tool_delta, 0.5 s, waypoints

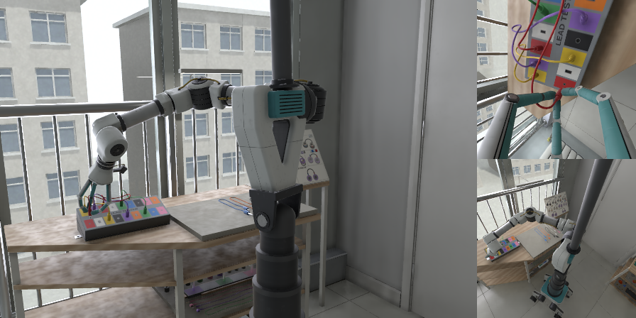R -525 419 1334, -44 84 32, 22 45 -87, 8, tips 0 -7 199, 15 8 200, -6 4 199. Base. Camera 533, 0 18 98, 100 1 0

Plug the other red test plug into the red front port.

R502503506501497500492t500510496i486492495m511493495 B500500500
